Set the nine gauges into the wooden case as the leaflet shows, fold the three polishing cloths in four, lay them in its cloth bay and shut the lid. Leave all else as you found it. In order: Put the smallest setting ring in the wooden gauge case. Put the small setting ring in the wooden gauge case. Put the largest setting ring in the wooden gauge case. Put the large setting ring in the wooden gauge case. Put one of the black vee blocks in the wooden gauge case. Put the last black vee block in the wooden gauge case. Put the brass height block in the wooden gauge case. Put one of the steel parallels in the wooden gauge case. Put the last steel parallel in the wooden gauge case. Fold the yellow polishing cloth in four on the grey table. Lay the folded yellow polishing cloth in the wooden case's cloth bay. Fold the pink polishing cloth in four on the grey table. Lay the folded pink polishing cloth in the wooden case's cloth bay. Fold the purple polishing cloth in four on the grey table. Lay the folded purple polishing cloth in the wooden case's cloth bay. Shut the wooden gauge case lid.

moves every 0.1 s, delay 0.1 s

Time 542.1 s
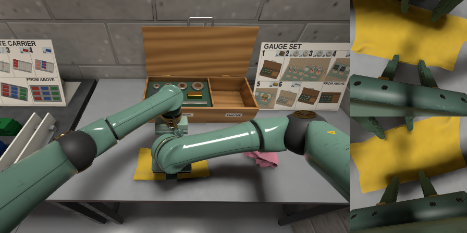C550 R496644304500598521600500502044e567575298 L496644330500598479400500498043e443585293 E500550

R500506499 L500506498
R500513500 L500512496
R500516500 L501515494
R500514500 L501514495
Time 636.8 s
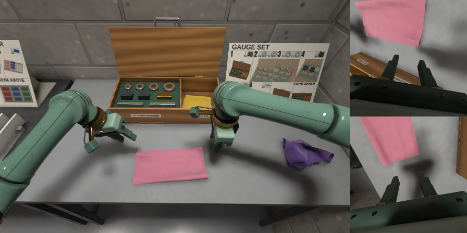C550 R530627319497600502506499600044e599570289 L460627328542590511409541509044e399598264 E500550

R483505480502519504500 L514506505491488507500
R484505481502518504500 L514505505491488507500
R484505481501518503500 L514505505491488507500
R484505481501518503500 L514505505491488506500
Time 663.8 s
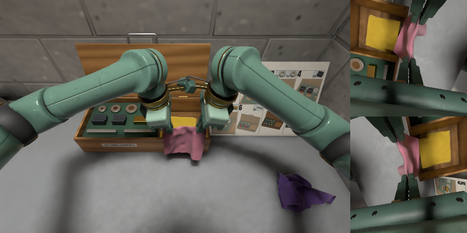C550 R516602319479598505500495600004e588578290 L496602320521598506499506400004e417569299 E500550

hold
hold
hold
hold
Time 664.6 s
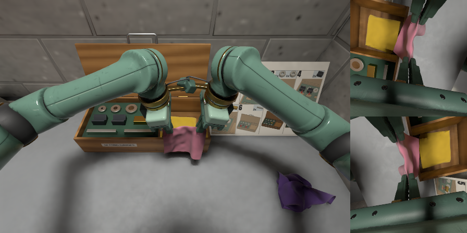C550 R516602319479598505500495600004e588578290 L496602320521598506499506400004e417569299 E500550

hold
hold
hold
hold
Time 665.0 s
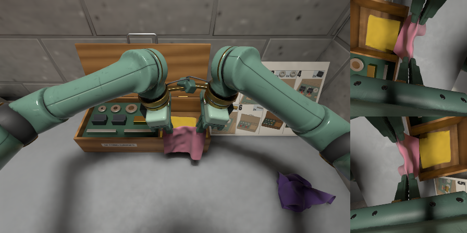C550 R516602319479598505500495600004e588578290 L496602320521598506499506400004e417569299 E500550

hold
hold
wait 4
R500500490 L500500490
R500500480 L500500480
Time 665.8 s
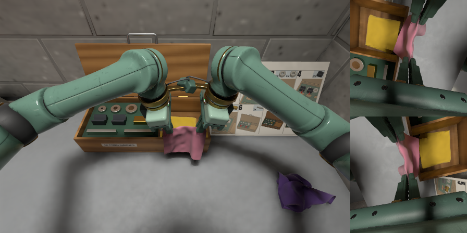C550 R516602317479598505500495600004e589578290 L496602319521598505499506400004e416569298 E500550

R500502478 L500501477
R500504481 L500504480
R500509487e502509493 L500509487
R500513492e499513491 L500513493
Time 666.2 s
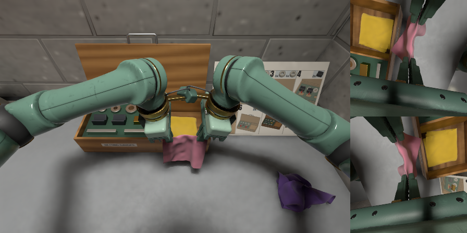C550 R516603310479598505500495600004e591580288 L496604311521598506499506400004e415570298 E500550

R500516497e498515490 L500516498
R501517503e497514491 L499517503
R501515509e495512493 L500515509
R500513513 L500513514
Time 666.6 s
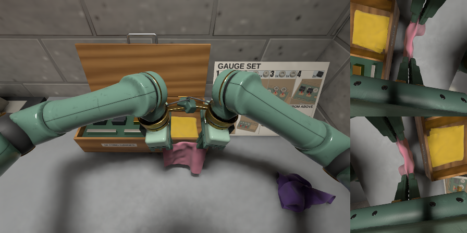C550 R516610310479598505500495600004e590586284 L496611311521598505499506400004e415575295 E500550

R500511517 L500510517
R500509518 L500508518
R500505512 L500505512
hold
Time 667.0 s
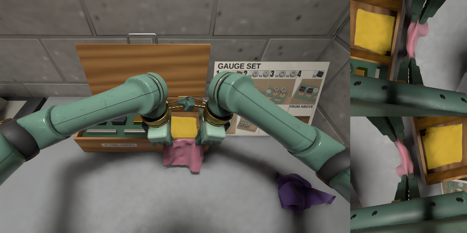C550 R516615317479598504500496600004e587588283 L496615319521598505499506400004e416577294 E500550

hold
hold
hold
hold
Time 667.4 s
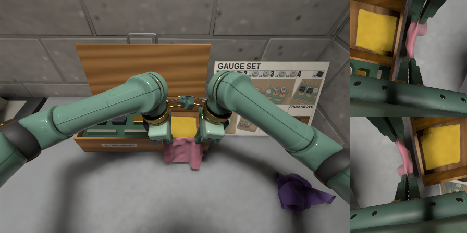C550 R516615317479598505500495600004e587588283 L496615319521598505499506400004e416577294 E500550

hold
hold
hold
hold
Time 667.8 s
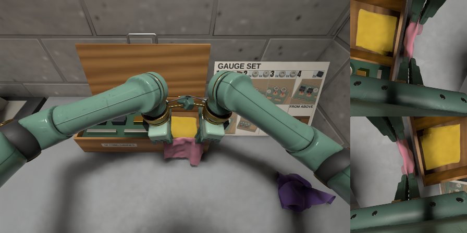C550 R516615317479598505500495600004e587588283 L496615319521598506499506400004e416577294 E500550

hold
hold
hold
hold
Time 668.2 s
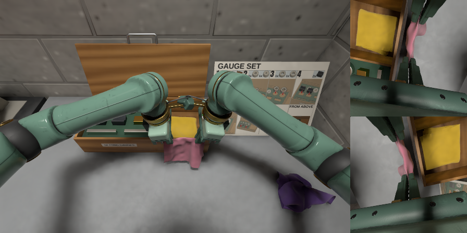C550 R516615317479598505500495600004e587588283 L496615319521598506499506400004e416577294 E500550

hold
hold
hold
hold
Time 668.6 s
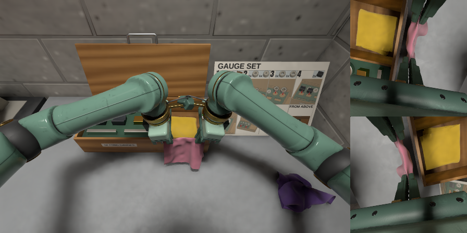C550 R516615317479598505500495600004e587588283 L496615319521598506499506400004e416577294 E500550

hold
hold
hold
hold
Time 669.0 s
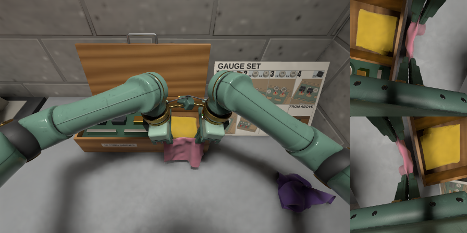C550 R516615317479598505500495600004e587588283 L496615319521598506499506400004e416577294 E500550

hold
hold
hold
R500502509 L500502510e504504499
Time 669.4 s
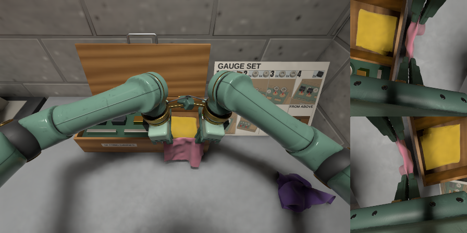C550 R516615317479598505500495600004e587588283 L496615319521598506499506400004e416577294 E500550

R500505519 L500504519
R500506524 L500505524
R501506524e488503503 L500505524
R501506521e488504502 L501505522
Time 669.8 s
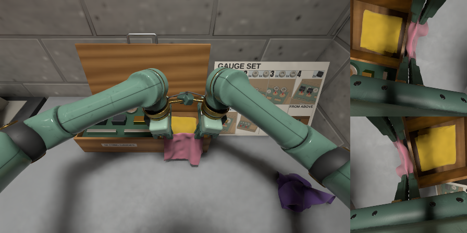C550 R516617326479598504500496600004e583589284 L496617328521598505499505400004e420578295 E500550

R500506520e488503502 L500506521
R500506520 L500507520
R500507519 L500507520
R500509517 L500508518
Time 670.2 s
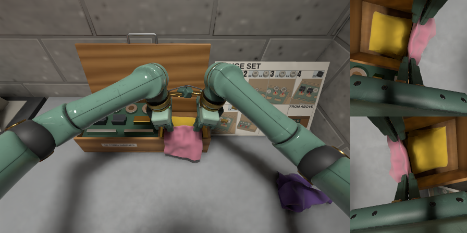C550 R516619334479598504500496600004e578589286 L496620335521598505499505400004e424578296 E500550

R500509516 L500508516
R501509515 L500509514
R500509513 L500509513
R500510513 L500510514
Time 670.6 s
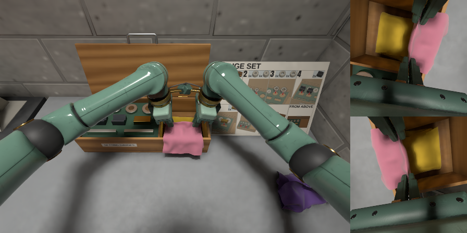C550 R516623341479598504500496600004e574590287 L496624342521598505498505400004e427579296 E500550

R500510513 L500510514
R500510513 L500510514
R500510513 L500510513
R500510513 L501510513
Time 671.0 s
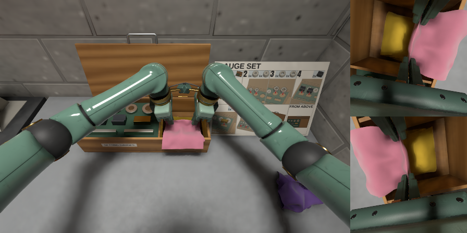C550 R516628346479598504500496600004e571589288 L496628348521598505498505400004e431579296 E500550

R500511513 L500511514
R501511513 L500511513
R500511512 L500510512
R500511511 L500510511
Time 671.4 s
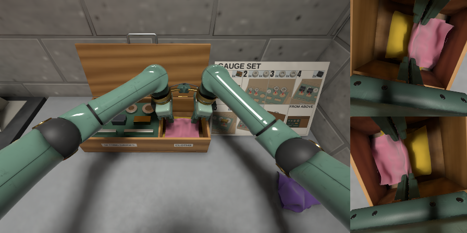C550 R516633352479598504500496600004e567588290 L496633353521598505498505400004e437579297 E500550

R500511509 L500511511
R500511508 L500511509
R501511508 L500511508
R500511507 L500511508
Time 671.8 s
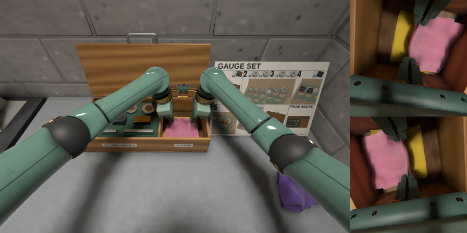C550 R516638356479598504500496600004e564587291 L496638358521598505498505400004e442578297 E500550

R500510507 L500510507
R500506504 L500506504
hold
hold
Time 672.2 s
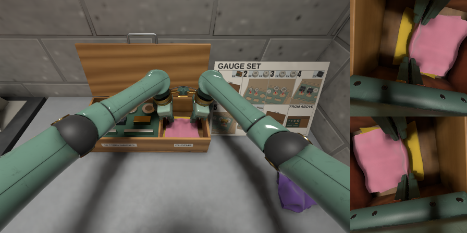C550 R516641358479598504500495600004e562586292 L496642360521598505498505400004e445577297 E500550

hold
R500501502500500500518 L499501502500499500518
R499503504 L499502504
R498503505 L499502505
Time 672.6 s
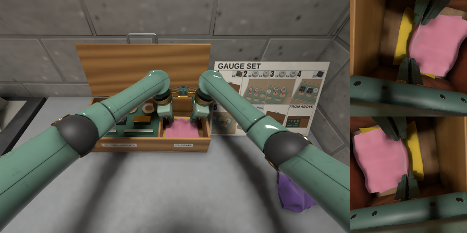C550 R516642359479598505500495600022e561585292 L496642361521598505499505400018e446577298 E500550

R498501504 L498501505
R499493503 L498493504
R499486502 L500486502
R500482501 L500482501
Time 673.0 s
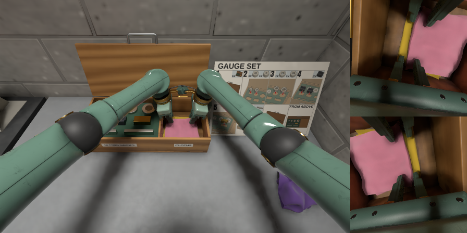C550 R515641361480598505500495600022e560583293 L495641363521598505499505400022e447575298 E500550

R500480500 L500480499
R500474497 L499474496
R499468494 L500468493
R500464492 L500465492
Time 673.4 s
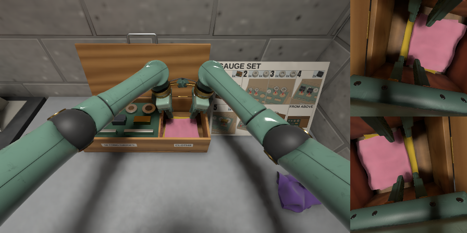C550 R515631360480598505500495600022e562582294 L495631362521598505499506400022e442574299 E500550

R500465490 L499465490500501500500
R504473483 L493473483
R507481475 L487482474
R510486470 L484487468
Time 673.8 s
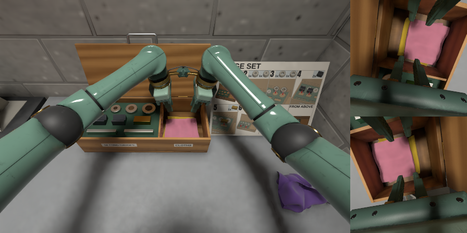C550 R516619355480598506500494600022e569583293 L494619357521598506499506400022e432574299 E500550

R509488471 L485488470
R506493481 L490493480
R503497492e503503497
Re498502499
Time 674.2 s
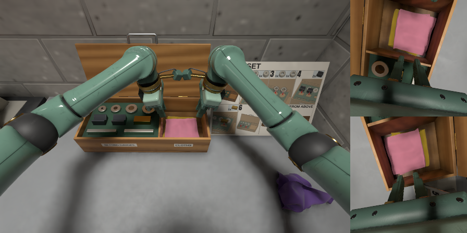C550 R520614346480598506500494600022e575585290 L488615347521598506499507400022e423575297 E500550

hold
L500499499
hold
B499500497
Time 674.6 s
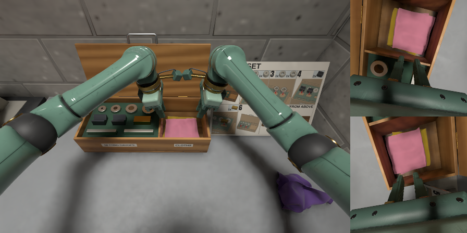C550 R520615345479598505500495600022e575585290 L488615347521598506499506400022e423575297 E500550

B496499487
B492497473
B487496459
B482496446
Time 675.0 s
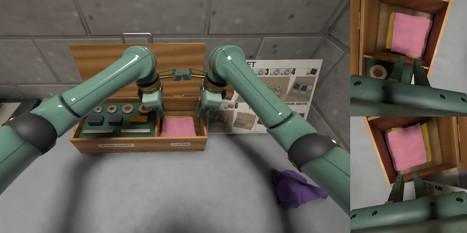C550 R520615345480598505500495600022e577585288 L489615347521598505499506400022e425575297 E500550

B479496436
B477495429
B476495424
B475495423
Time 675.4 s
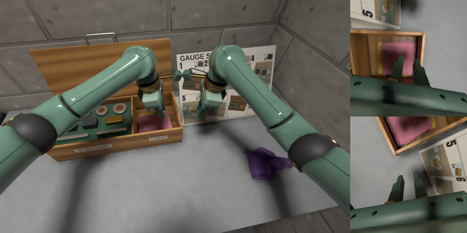C550 R520615345479598505500495600022e575585290 L488615347521598505499506400022e423575297 E500550

B476494425
B477494430
B480495439
B483496449
